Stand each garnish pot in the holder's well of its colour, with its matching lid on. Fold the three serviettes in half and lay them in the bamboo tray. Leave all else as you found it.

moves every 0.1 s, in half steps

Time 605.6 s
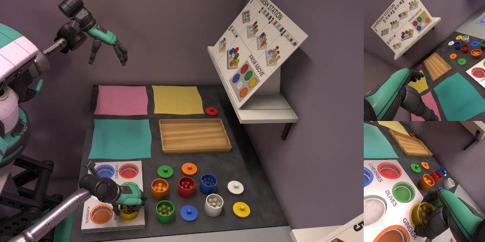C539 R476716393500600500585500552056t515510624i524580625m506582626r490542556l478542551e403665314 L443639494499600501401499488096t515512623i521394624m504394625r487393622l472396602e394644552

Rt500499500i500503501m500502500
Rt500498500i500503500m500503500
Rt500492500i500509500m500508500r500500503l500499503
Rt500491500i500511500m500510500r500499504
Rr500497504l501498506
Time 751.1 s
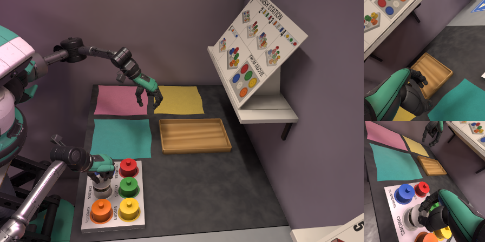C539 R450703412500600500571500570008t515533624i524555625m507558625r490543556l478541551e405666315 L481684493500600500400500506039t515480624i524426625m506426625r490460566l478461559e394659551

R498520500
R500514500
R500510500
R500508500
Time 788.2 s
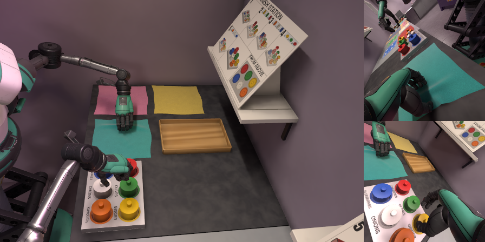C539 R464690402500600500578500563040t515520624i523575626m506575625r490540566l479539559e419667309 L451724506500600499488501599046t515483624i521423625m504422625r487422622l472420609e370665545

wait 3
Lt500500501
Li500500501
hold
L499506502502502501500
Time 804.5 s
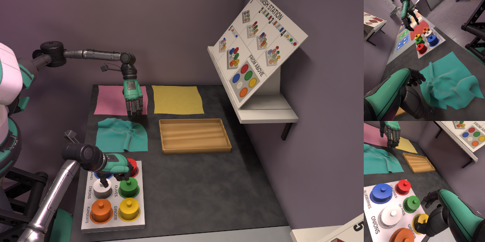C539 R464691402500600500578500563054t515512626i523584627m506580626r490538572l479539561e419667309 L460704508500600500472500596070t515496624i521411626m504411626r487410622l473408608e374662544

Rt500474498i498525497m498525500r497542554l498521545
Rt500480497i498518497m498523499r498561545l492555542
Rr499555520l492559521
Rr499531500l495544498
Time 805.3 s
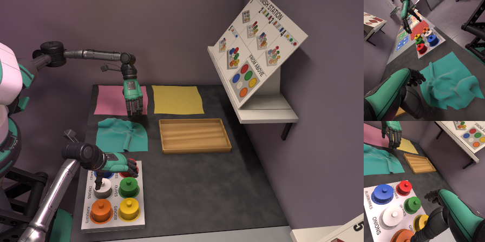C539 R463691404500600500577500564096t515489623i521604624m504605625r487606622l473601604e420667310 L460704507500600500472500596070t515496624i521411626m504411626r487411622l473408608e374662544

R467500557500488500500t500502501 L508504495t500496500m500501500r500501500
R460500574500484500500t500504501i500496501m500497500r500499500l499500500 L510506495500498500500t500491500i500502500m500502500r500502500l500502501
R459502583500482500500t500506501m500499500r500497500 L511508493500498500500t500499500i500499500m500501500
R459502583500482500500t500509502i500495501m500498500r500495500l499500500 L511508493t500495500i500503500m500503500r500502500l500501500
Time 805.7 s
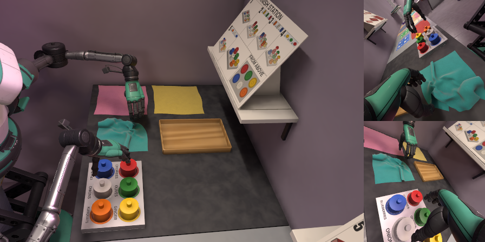C539 R455691419500600500569500572091t515495625i521600626m504602625r488602622l473598606e428669319 L462706506500600500470500595063t515490624i521412626m504413626r487413622l473411609e376663544

R459504583500482500500t500502500i500498500m500496500r500496500 L511506493500498500500t500502500i500502500m500502500l500501500
R461504584500480500500t500502500m500498500r500495500l500499501 L510506495t500501500i500501500m500502500r500502500
R463506583500480500500t500497499m500498500r500499500 L509506494501498498500i500502500l500501500
R465506584503480499500t500502499i500496499m500495500r500495500l500499501 L510506492501498498500t499500500i500501500m500502500r500502500l500502500
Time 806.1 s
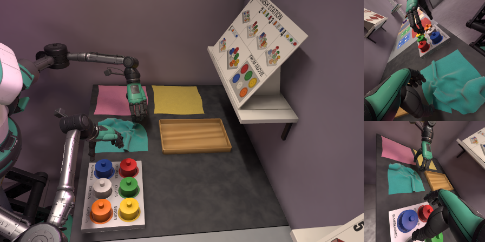C539 R448692437500600499558501581087t515497625i521598626m504599625r488598622l472596606e437670334 L464707505500600501469499595061t515491624i521414626m504415626r487414622l473413609e378664543

R467508585503478499500t500503499r500495500l500498501 L511506493500498500500t500497500i501500500m500501500
R468508586502478501500t500504500i500496500m500495500l500497501 L511506493500498500500t500492500i500502500m500502500r500502500l500501500
R470510592500476500500t500505500i500495500m500495500r500495500l500497501 L511506493500498500500t500499500i500503500l500501500
R469510593501474498500t500506500i500493500m500495500r500495500l500497501 L510506492500498500500t500495500m500503500r500502500l500502500
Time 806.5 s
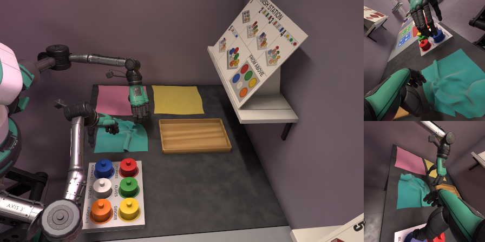C539 R441694456500600499544501590075t515502624i521591625m505592625r488591622l472592608e442671351 L467709503500600500468499595055t515487624i521417626m504417626r487416622l473415609e380665542

R469514593503472499500m500495500r500495500l500496501 L510506495500498500500t500502500i500502500m500502500
R471516593503472499500t500505500i500494500m499495500r500495500l500494501 L510506495500496500500t500501500m500502500r500502500
R475520588503474499500t500505500i500495500m499495500r500495500l500495501 L511506493i500502500l500501500
R479520581503478499500t500505500i500494500m500495500r500495500l500495500 L510506492t500499500m500502500r500502500l500501500
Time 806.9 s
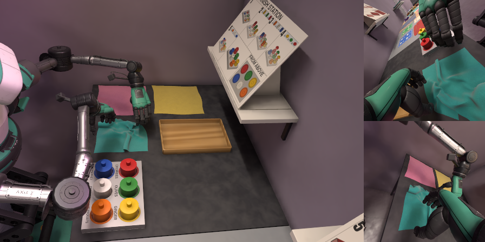C539 R436698475500600499525501597061t515508624i521584625m504586625r488585622l472586609e443671368 L469710502499600500466499594054t515487624i521419626m504419626r488418622l473417609e382666541

R484524572502484501500t500505500m500495500r500496500 L510506492499498497500t500497500l500501500
R490526562502488501500t500505500i500496500m500495500r500495500l500496500 L511504493t500492499i500503499m500503499r500502500l500502500
R493530554503490499500t500504500m500495500r500497500l500498500 L511504493500498500500t500499500i500501500m500501500
R494534548503492499500t500504500i500497500m500499500r500497500l500497500e491494537 L511506493500498500500t500494500i500504500m500503500r500502500l500502500
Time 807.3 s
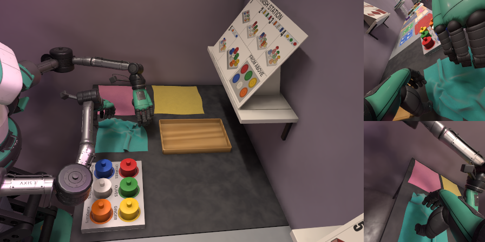C539 R434704488500600500516500599051t515514624i521579625m504580625r488580622l473582609e440672380 L472712500500600500465500593047t515483624i521421625m504421625r488420622l473419609e384666541

R494540541500492500500t500501500i500499500m500499500e496482530 L510506492500498500500t500502500i500501500m500501500
R495540535t500501500i500499500r500498500e496480526 L509506494500498500500t500501500i500502500r500502500l500501500
R496536526503498499500t500506500i500497500m500497500e496488518 L509506494500498500500r500501500
R500524516503498499500t500500501i500500501m501500500e498490511 L508502495
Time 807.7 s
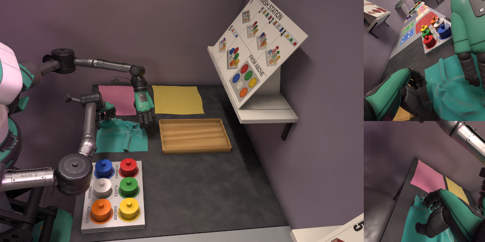C539 R433712494500600500513500599045t515517624i521577625m504579625r488578622l473580609e439668386 L474713499500600500463500593046t515483624i521423625m504422625r488422622l473420609e386667540

R499512506t500505500i500497500m500498500
Rt500498500i500501500
R500500500
Rt500498500i500501500
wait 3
R499498497
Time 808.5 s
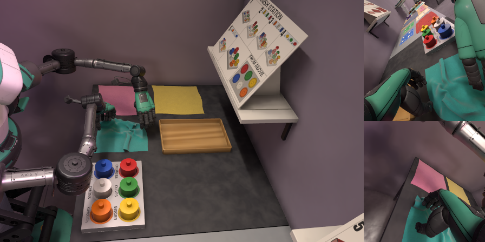C539 R433713495500600500513500599046t515516625i521577625m504578625r488578622l473580609e439668387 L474713499500600500463500593046t515483624i521423625m504422625r488422622l473420609e386667540

hold
hold
L500500500
hold
R500506500t500502500i500499500r500498500l500498500 L501508498t500499500i500501500r500502500l500502500
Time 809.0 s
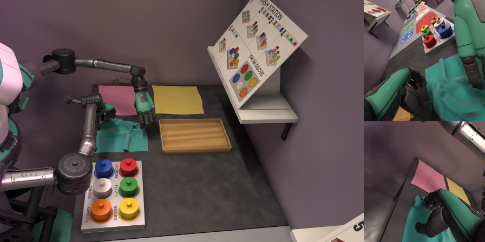C539 R433713495500600500513500599046t515516625i521577625m504578625r488578622l472580609e439668386 L474713499500600500463500593046t515483624i521423625m504422625r488422622l473420609e386667540

R499522497t501507499i500497500m500499500 L501524498t500494500i500504500m500502500
R499532495t500502500i500499500m500499500 L502536497t500499500i500501500m500501500
R499532495t500499500m500498500 L502534497t500494500i500504500m500502500
R500526496 L502526497t500502500i500499500
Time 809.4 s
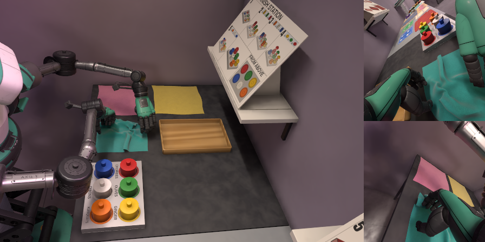C539 R433719494500600500513500599042t515519624i521576625m504576625r488576622l472578609e439670385 L474720498500600500463500593039t515479624i521426625m504424625r488424622l473422609e387669539

R499520497 L500520500
R498518499 L498518499
R499516502 L500516500
R500514500 L500514500
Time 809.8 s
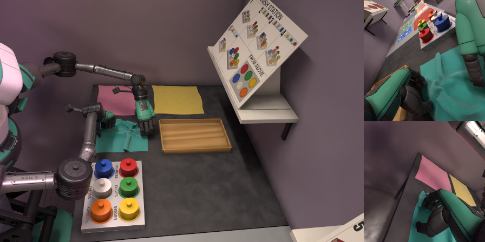C539 R433723494500600500513500599042t515518624i521576625m504575625r488576622l472578609e439672385 L474724498500600500463500593042t515482624i521425625m504425625r488424622l473422609e387671539

R500512500 L500512500
R498508499 L498508499
R500506500 L500508500i500499500
R500506500 Lm500499500
Rm500501500
hold
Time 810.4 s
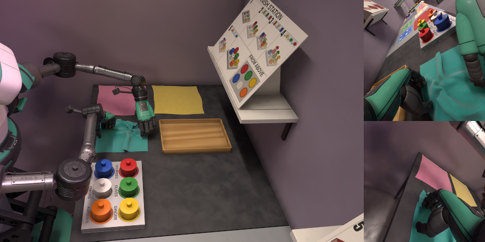C539 R433724494500600500513500599043t515518624i521576625m504575625r488576622l472578609e439673385 L474724498500600499463501593042t515482624i521425625m504425625r488424622l473422609e387671539

Rt500505500i500495500m500496500r500495500l500494500 Lt500495500i500504500m500505500r500505500l500504500
Rt500510500i500490500m500490500r500490500 Lt500490500i500509500m500510500r500510500l500510500
Rt501507499i500497500m500499500r500495500 Lt501493499i500502500m500501500r500505500l500505500
Rt502517497i500492499m500498500r500496500l500496500 L499508502t501485497i500508499m500502499r500504500l500504500
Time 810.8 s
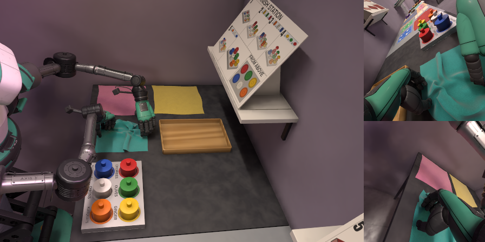C539 R433724493500600501513499599033t515523624i521572626m504570625r488569622l472572609e439673385 L475724498500600499463501593032t515475624i521427625m504430625r488431622l472429609e387671538

Rt502523494i500487497m500496499r500497500l500495500 Lt502479494i500513497m500504498r500503500l500504500
hold
Rt501512497i500488498m500494499r500496500l500496500 Lt501489497r500503500
R501502498t499487504i500504501m500500501r500498500l500499500 L498504503t500495499i500509498m500504500r500503500l500503500
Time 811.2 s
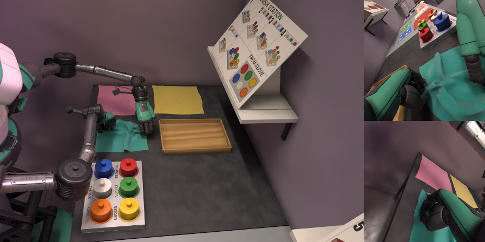C539 R433724494500600501512499599004t517544619i521561624m504566624r488565622l472567609e439673385 L475725498500600499463501593005t517456619i521436623m504435623r488435622l472433609e387671539

Rt498489505m500497501r500495500l500495500 Lr500503500l500503500
Rt498492504m500497501r500495500l500495500 Lt500497500i500507499m500503500r500503500l500503500
Rm500496500r500495500l500495500 Li500505500m500504500r500504500l500503500
Rt500503501m500495500r500494500l500495500 Lt500496499m500504500l500503500
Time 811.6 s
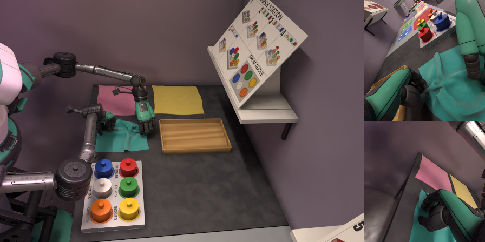C539 R433724494500600501512499599017t515534624i521568625m504564625r488559622l472562609e439673385 L474724498500600500463500593000t517455620i521441624m504439623r488439622l472437609e387671539

Rt500504501m500495500r500495500l500495500 Lt500495499i500506499m500504500r500504500l500503500
Rt500504500m500495500r500494500l501495500 Lt500494498i499507498m500503500l500503500
Rt500506500m500495500r500494500l501495500 Lt501493498i499508498m500503500r500503500l500503500
Rt500507499i500501500m500495500r500494500l500495500 Lt501492497m500503499r500503500l500503500
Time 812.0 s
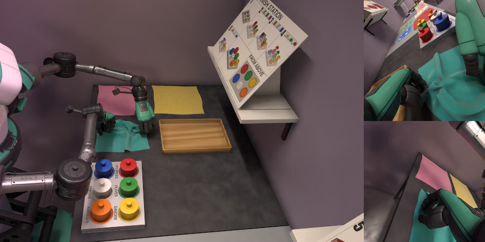C539 R433724493500600500513500599012t515536625i521568625m504557625r488552622l473555609e439673385 L474724498500600500463500593000t516455620i520442624m504442624r488443622l472441609e387671539

Rt500502499m500495500r500494500l500495500 Li500509497m500503499
Rm500495500l500495500 Lt501491497m500503499r500502500l501502500
Ri500501500m500495500l500496500
Rm500495500 Li500510497m500503499
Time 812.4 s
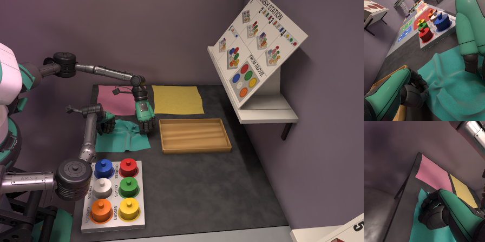C539 R433724493500600500513500599010t515536625i521569625m504552626r488547622l472550609e439673385 L474724498500600500463500593000t516455621i521442624m504443624r488445622l473443609e387671539

Rm500494500 Lt501490496r500501500l500501500
Rt501509498i500497500m500498499r500508500l501508500 Lm500503499l500501500
Rt501516494i500492498m501497497 Lr500501500
Rt502521491i500488497m501496496r500506500l500506500 Li499511497r500501500l500501500
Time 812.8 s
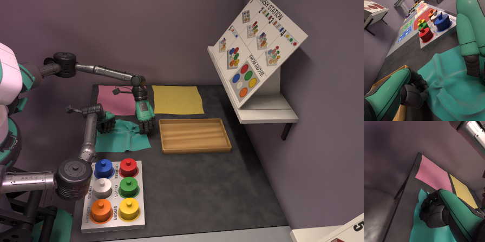C539 R433724494500600500512500599000t516546622i521566624m504549624r488554622l473556609e439673385 L475724498500600500463501593000t516455621i522442625m504444623r488446622l473444609e387671539

Rt501516493 Lm500503500
Rt498493504i500500501m500498501r500494500l500495500 Lt501489495i499511496r500501500l500501500
Ri500501502 Li499511496m500503499r500501500l500501500
Rt498492505i500500502r500494499l500494500 Lt501488495m500503499r500502500l500502500
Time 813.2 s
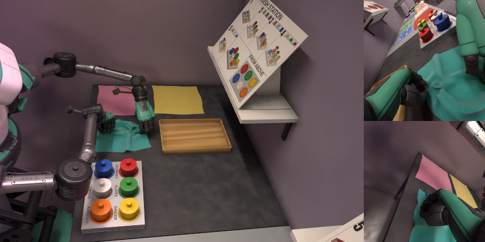C539 R433724494500600500513500599000t517547623i521563625m505546625r488549622l472552609e439673385 L475724498500600500463500593000t516455621i521443625m504445624r488447622l472445609e387671539

Rt498498502i500498501r500497499l500496500
Ri500496500 Li499512496
Rt498500501i500495500r500499500 Lm501503499
Rt498500501i500495500
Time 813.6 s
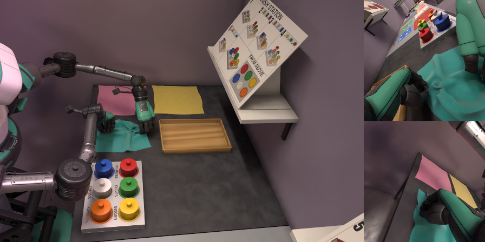C539 R433724494500600501513499599000t517548624i521561626m504546625r488547621l472549609e439673385 L474724498500600500463501593000t516455621i521443625m504446624r488448622l472446609e387671539

Ri500496500 Lt501487495
Rt499506498i500493498m500498499
Rt500514494i499489496m500496498 Lm500504499
R500500500500500500500t501520491i499485495m500494497 L500500500500500500500i499513495m500504498r500501500l500501500
Ri499486495
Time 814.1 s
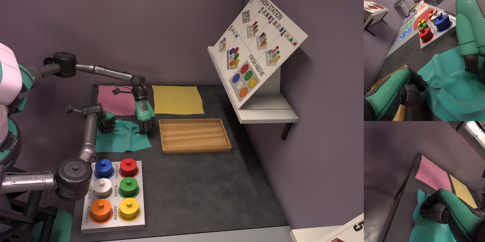C539 R433724494500600501513499599000t516551623i521560626m504545625r488547621l472549609e439673385 L474724498500600500463501593000t516455622i521442626m504445625r488449622l472447609e387671539

Rt501517492
hold
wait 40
R500496500 L500496500
R500490500 L500490500
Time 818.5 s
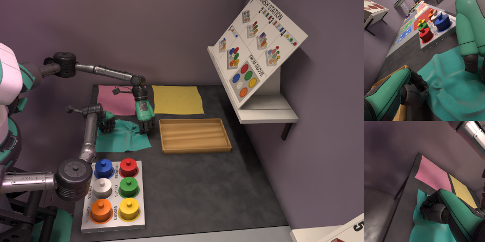C539 R433723494500600501513499599000t516553623i521560626m504543624r488547621l472549609e439673385 L474724498500600500463500593000t516455622i521442626m504445624r488449622l472447609e387671539

R500484500 L500486500
R500482500 L500484500
R500482500 L500482500
R500484500t499493502i500497499m500505502r500502500l500501500 L500480500
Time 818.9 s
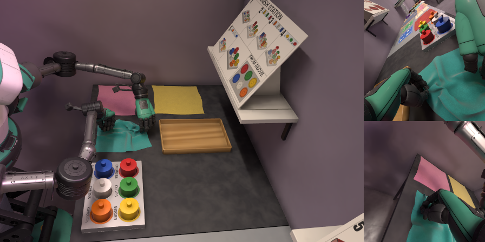C539 R433720494500600501513499599000t516553623i521560626m504543624r488547621l472549609e439671385 L475721498500600500463500593000t516455622i521442626m504445624r488449622l472447609e387670539

R500488500t499490502i500498500m500507502r500504500l500504500
Rt499490501
Rt499497499i500496499m500504501
Rt499500499m500502500
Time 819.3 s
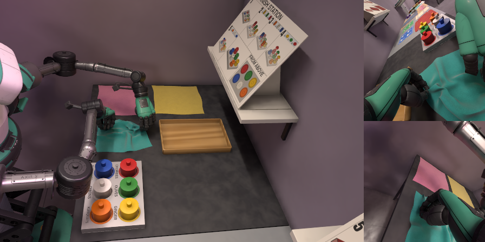C539 R433719494500600501513499599000t516546623i521558626m504548625r488551621l472553609e439670385 L475719498500600500463500593000t516455622i521442626m504445624r488449622l472447609e387670539

Ri500497499
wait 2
R499500502
hold
Rt498501500
hold
Ri499497499
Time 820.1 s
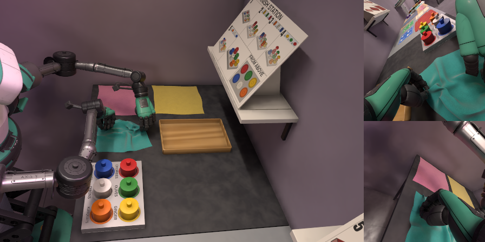C539 R433719494500600501513499599000t516547623i522558626m504548624r488551621l472553609e439670385 L475719498500600500463500593000t516455622i521442626m504445624r488449622l472447609e387670539

R493500519
R483502555497500501500
R477506573i500497499 L500498500
R480514563
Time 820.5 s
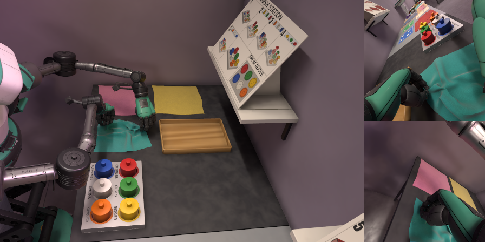C539 R430719503499600499512501599000t516547623i521558626m504548624r488551621l472553609e435670395 L475719498500600500463500593000t516455622i521442626m504445624r488449622l472447609e387670539

R489520538
R496520514t499507498i500496498m500496500r500496500l500496500
R501516503t501515496i499492497m500494499
R500512500t501521493i499489496m501493498
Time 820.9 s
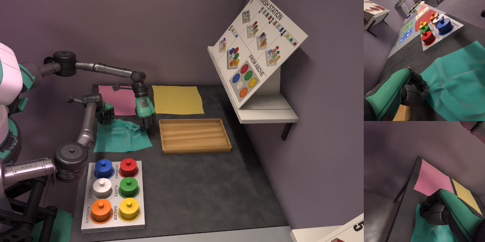C539 R429723508500600499513501599000t516548623i521558625m504547625r488548622l472550610e432671400 L475719498500600500463500593000t516455622i521442626m504445624r488449622l472447609e387670539

R499508502t502520492
hold
R497506505
R496506514
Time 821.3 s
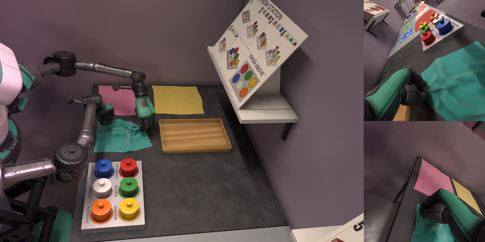C539 R429724508500600500513500599000t516550624i521557625m505546625r488547621l472549609e432672400 L475719498500600500463500593000t516455622i521442626m504445624r488449622l472447609e387670539

R494506522
R493504526i499489496 L499500502
R494504525
R496504521e484512518
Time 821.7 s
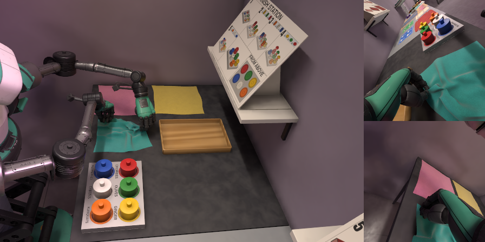C539 R428724513500600500513500599000t516549624i521557625m505545625r488547621l472549609e429671405 L475719498500600500463500593000t516455622i521442626m504445624r488449622l472447609e387670539

R497506512e487516511
R499506506
hold
hold
